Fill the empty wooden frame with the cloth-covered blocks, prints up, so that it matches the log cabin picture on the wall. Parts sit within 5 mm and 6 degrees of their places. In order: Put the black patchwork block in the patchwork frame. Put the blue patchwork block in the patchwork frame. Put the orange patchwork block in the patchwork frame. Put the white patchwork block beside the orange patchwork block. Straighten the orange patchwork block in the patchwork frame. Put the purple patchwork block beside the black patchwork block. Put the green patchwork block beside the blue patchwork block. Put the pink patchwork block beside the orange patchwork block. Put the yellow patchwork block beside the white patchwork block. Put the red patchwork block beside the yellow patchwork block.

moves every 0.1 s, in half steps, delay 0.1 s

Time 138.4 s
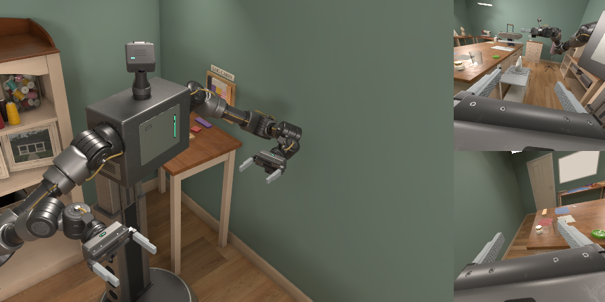C533 R443689411578507438438503422110e330718458 L526708531432508428428509569110e549720640

B428503457
B428503456
B429503456
B432503458
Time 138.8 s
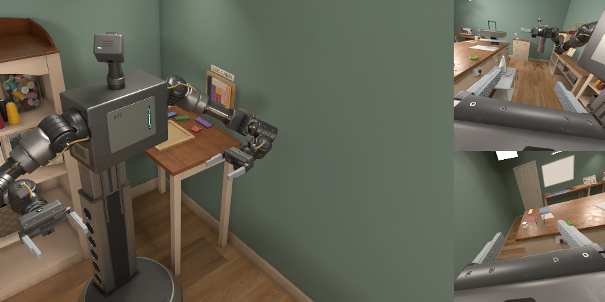C533 R396689429570507429428503430110e291718489 L495708537423508437438509578110e532720642

B435503460
B440502464
B444502467
B450502470
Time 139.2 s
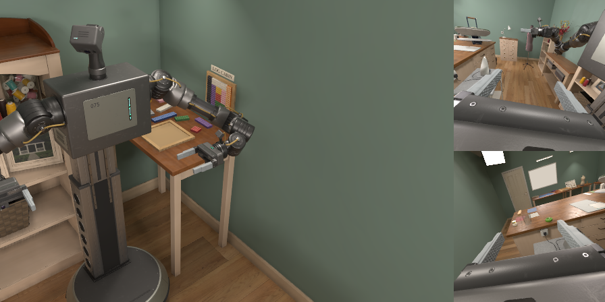C533 R357688449561507421421503439110e261719520 L468707545416508447447509584110e518720645

B456501473
B464501479
B471501482
R509502495 L505502498 B479501486
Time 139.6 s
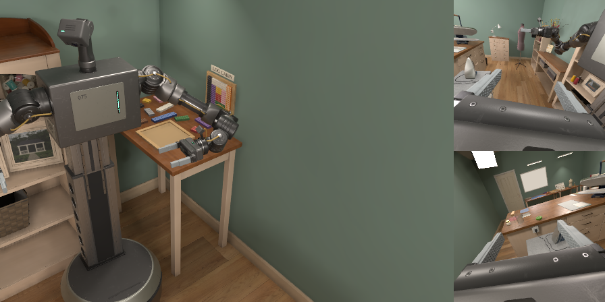C533 R333688466554507416416503446110e244718542 L451707552412508453454510588110e509720647

B486501492
L505502498
B499500503
B501500510
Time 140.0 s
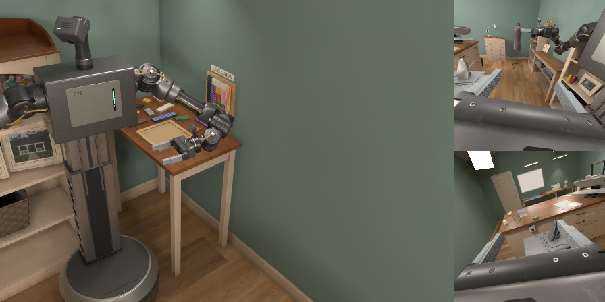C533 R328688470553507415415503447110e241718545 L447707555411508455455510589110e507720649

B500500518
B500500526
R500498504 L500498504 B500500534
B500500542
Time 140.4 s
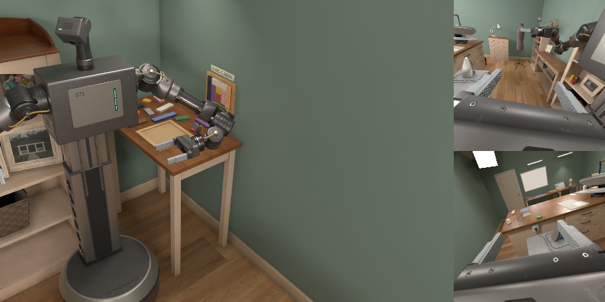C533 R339689468558507419419503442110e248718537 L452708560414508450450509586110e506719659

L504500502 B500500549
R504500500 B500500555
B500500560
L499500502 B500500567
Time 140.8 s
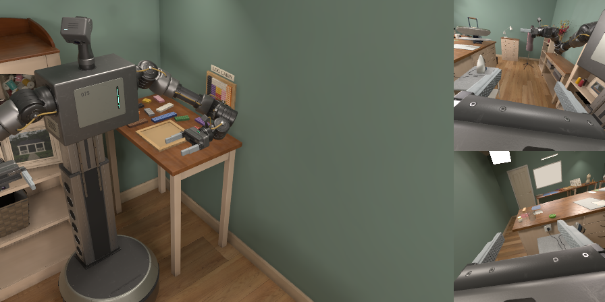C533 R365689466569507428428503431110e266718520 L463708574423508437438509578110e501719682

B500501571
B500501576
R502500501 L501500503 B499501579
B499501581
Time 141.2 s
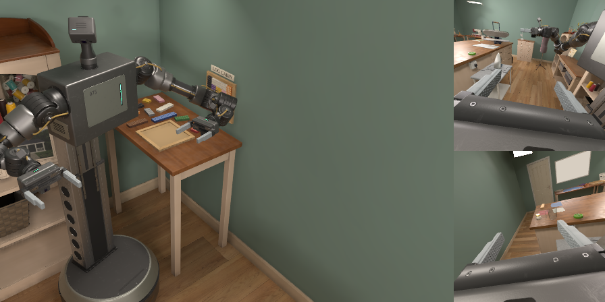C533 R401689472583507445445503417110e294718502 L474708598438508422423509563110e487719712

B500501584
R499498502 B500501586
B500501586
B500501584
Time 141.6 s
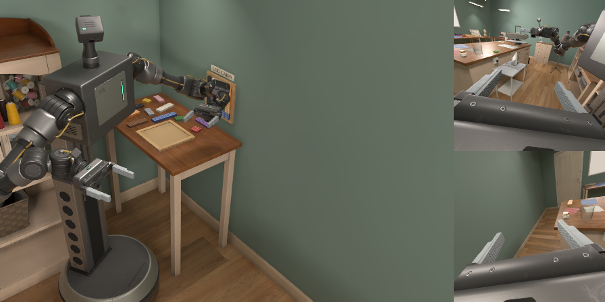C533 R441689487594507467467503406110e330718490 L480708628459508409410509542110e464719742

B500501584
B499501582
B499501580
B499501576
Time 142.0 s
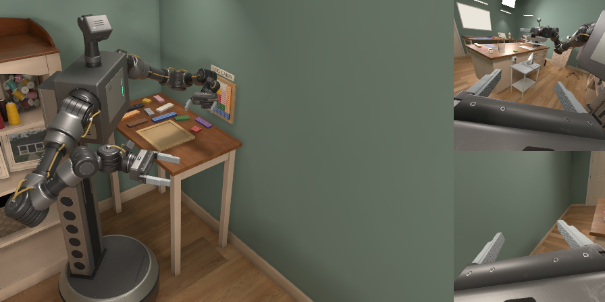C533 R476689512599507491491503400110e366718487 L479708657483508402402509518110e436719764

B499501573
B499501567
R499500497 B500501562
L499500497 B500501557
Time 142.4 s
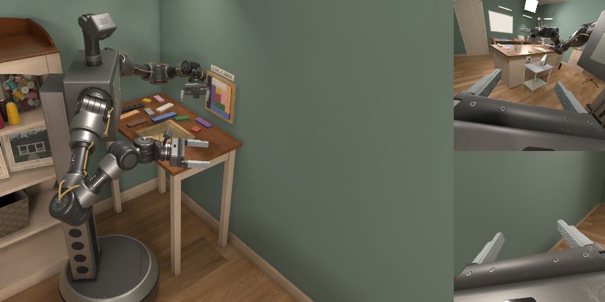C533 R499688539599507512512503401110e397718492 L472708682504508400400509497110e408719777

B499501550
B499501544
B499501537
R497500497 B500501530
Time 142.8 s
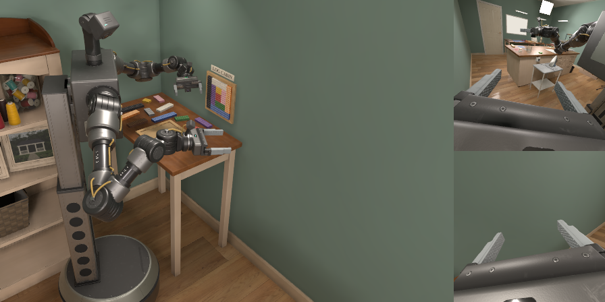C533 R512688560596507527526503404110e416718498 L464708698518508402402509483110e389719782

L501500498 B500501522
B500501513
R499500497 L503500497 B499501505
hold
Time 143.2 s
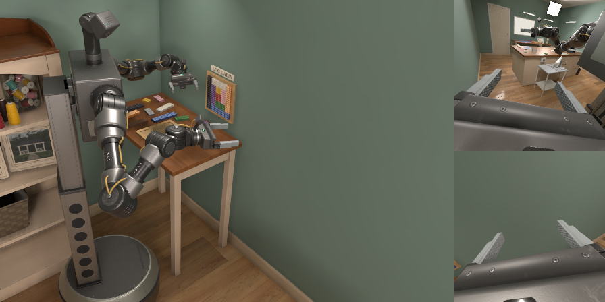C533 R516689569594507532532503405110e422718501 L461708703524508403403509477110e383720783

hold
hold
hold
hold
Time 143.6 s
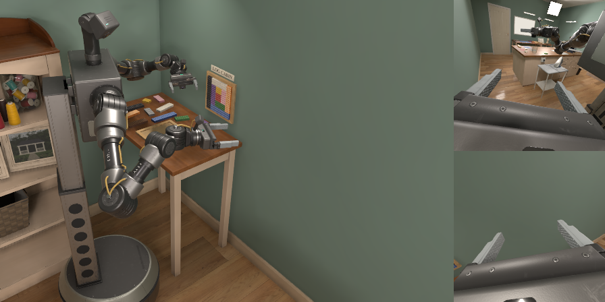C533 R516688568594507532532503405110e422718501 L461708703524508403403509477110e383720783

hold
hold
B500500500
L500506504501498503500
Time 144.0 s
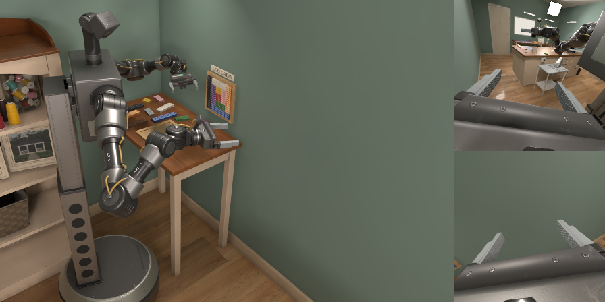C533 R516688568594507532532503405110e422718501 L461708703524508403403509477110e383720783

L504522517501492509500
L508548533503484520500e467496512
L508578555504474532500e448490522
L504608579509466542500e430480530
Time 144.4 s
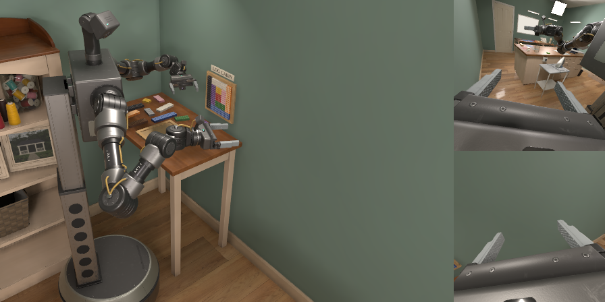C533 R516689568594507532532503405110e422718501 L462714707529512405404501471110e377719785

L492634605509456551500e414478532
L476658633512446561500e397470532
L452674655512438565500e387458530
L422682678515432569500e381444527
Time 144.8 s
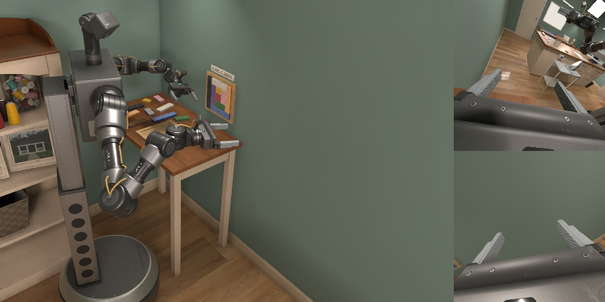C533 R516689568594507532532503405110e422718501 L460741729549532419423472442110e359713791

L385680693517426570500e381432523
L349666707519422570500e381418517
L316646715522418567500e390408510
L294614710525420560500e404404502
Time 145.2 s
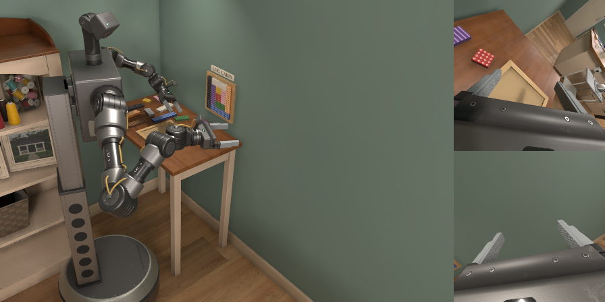C533 R516688568594507532532503405110e422718501 L436775767559566453479457413110e336698795

L281582700528424554500
L275550687531430547500
L284518665531438541500
L309494636530448534500e458414487
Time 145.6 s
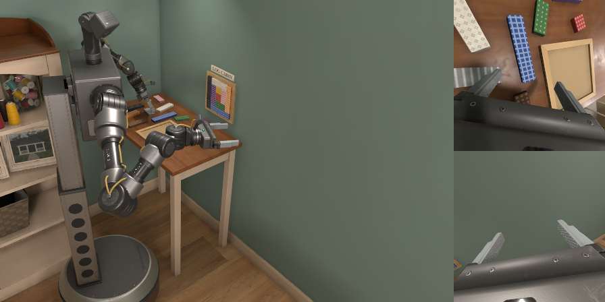C533 R516688568594507532532503405110e422719501 L394789806544589494537476410110e322679794

L342480609524456525500e465434486
L380478579520468519500e477452488
L421482550513480512500
L461492523506490507500
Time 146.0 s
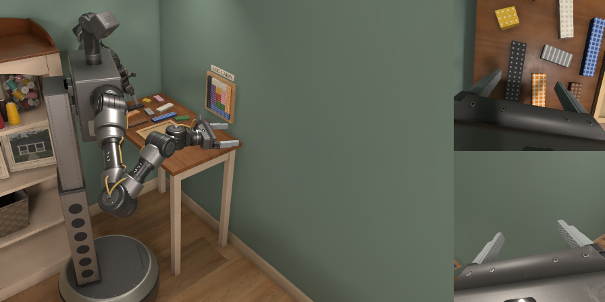C533 R516688568594507532532503405110e422718501 L365786826528594519562498422110e317668792

hold
L500500500502500501500
hold
hold
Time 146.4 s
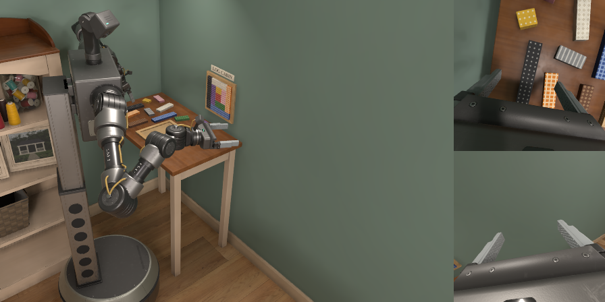C533 R516688568594507532532503405110e422718501 L362785828526594522564500423110e316667791

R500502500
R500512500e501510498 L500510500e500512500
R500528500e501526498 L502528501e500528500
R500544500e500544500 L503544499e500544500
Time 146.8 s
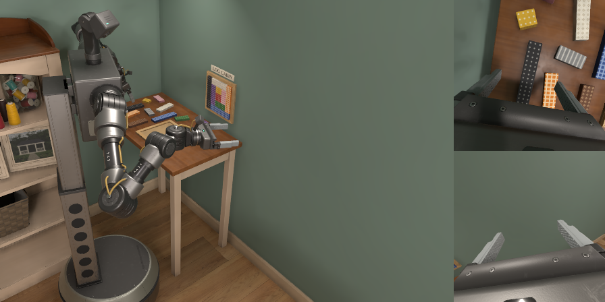C533 R516690568594507532532503405110e422721501 L362787828526594522564500423110e317670791

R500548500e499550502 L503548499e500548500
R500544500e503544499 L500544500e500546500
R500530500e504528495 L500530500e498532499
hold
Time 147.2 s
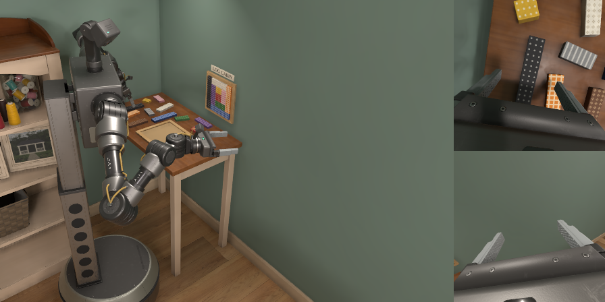C533 R516699568594507532532503405110e422729501 L362796828526594522564500423110e316678791

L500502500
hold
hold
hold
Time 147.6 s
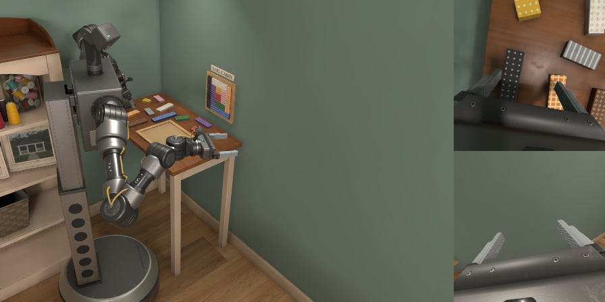C533 R516700568594507532532503405110e422729500 L362796828526594522564500423110e316678791

L487488501500500500488
L470476501500498500460
L436476502500498500460
L417488503500496500460
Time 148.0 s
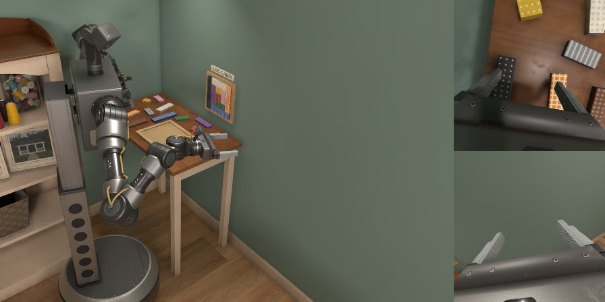C533 R516700568594507532532503405110e422729500 L359794828526594522565500424100e315674790

L429512506500498500464
L462530504
L487530501
L497516501
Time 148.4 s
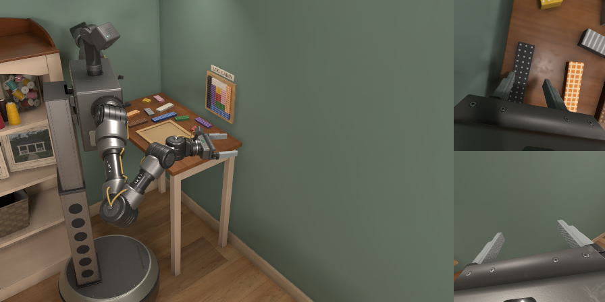C533 R516700568594507532532503405110e422730500 L347796829525594522565500424057e314674790

L500502500
hold
hold
hold
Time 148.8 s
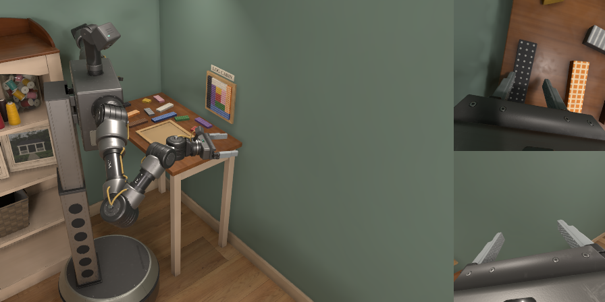C533 R516700568594507532532503405110e422729500 L347797829525594522565500424057e315675790

L480502501
L461506501500498500500
L459516501
L472526500
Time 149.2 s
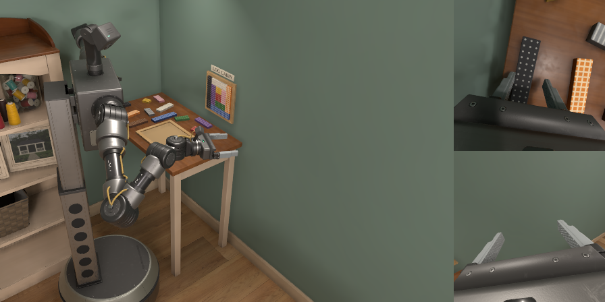C533 R516700568594507532532503405110e422729501 L342798829525594522566500425057e314675790

L487528499
L496520500
L500510500
hold
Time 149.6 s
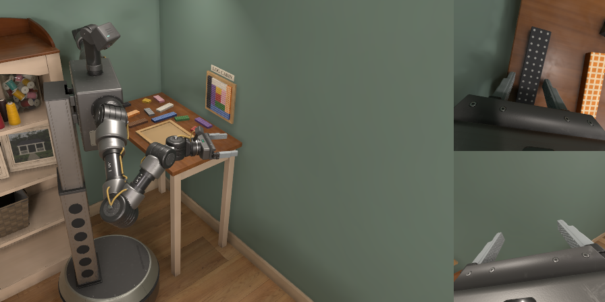C533 R516700568594507532532503405110e422729500 L340802829525594522566500425057e315678791

hold
L500500500500500500468
hold
hold
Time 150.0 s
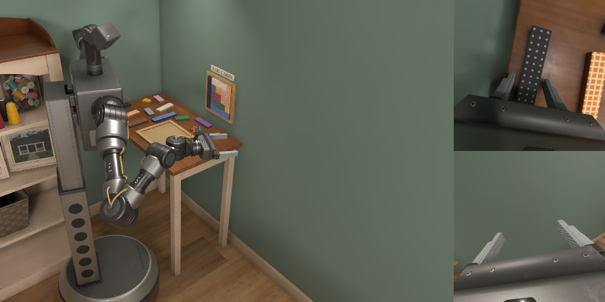C533 R516700568594507532532503405110e422729500 L340803829525594522566500425050e315678791

hold
hold
hold
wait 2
L500470500
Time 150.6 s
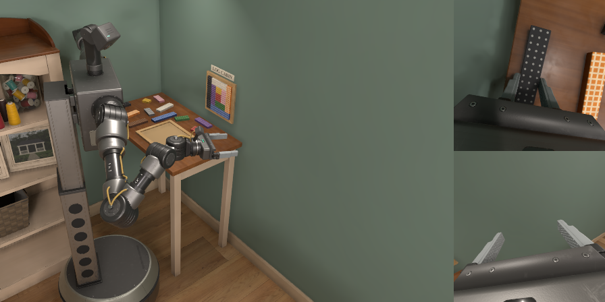C533 R516700568594507532532503405110e422729501 L340803829525594522566500425038e315678791

L503442497
L525418480
L551420458
L579442437497500501500
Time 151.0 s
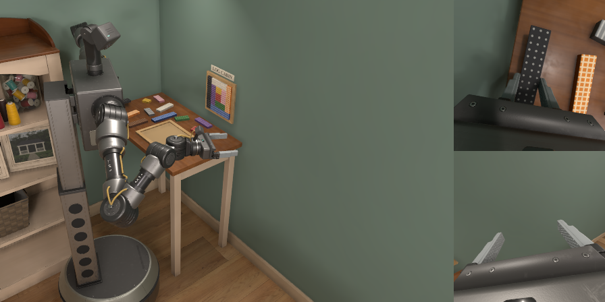C533 R516700568594507532532503405110e422729500 L343792827525594523566500425038e313667788

L598472423
L607494416
L607500416
L607500418
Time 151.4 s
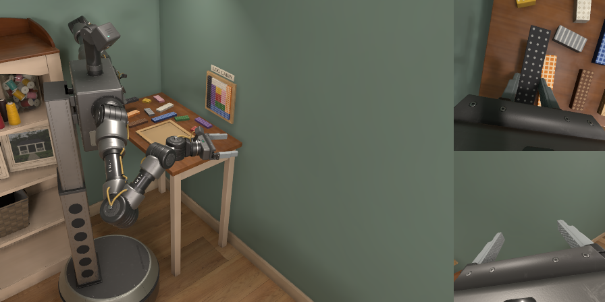C533 R516700568594507532532503405110e422729500 L361786812524595522566500425038e315666788

L607498416
L605498415499500502500
L606498414
L607500416497500501500
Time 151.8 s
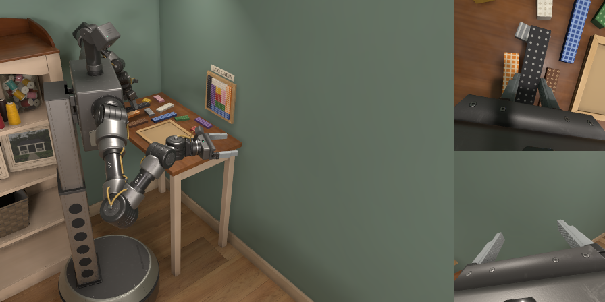C533 R516700568594507532532503405110e422729500 L382786795524595521566500425038e320681793

L607500416
L605500417e612650511
L602500418499500502500e643624504
L594508428e652568503
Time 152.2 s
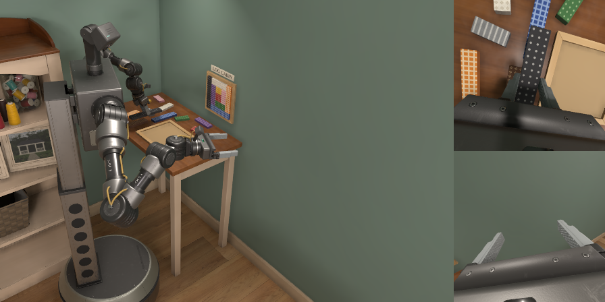C533 R516700568594507532532503405110e422729500 L402786779524595520566498425038e339709796

L579520437e641528499
L551534460501500503500e595506500
L522544483e545504496
L502536496e510504497
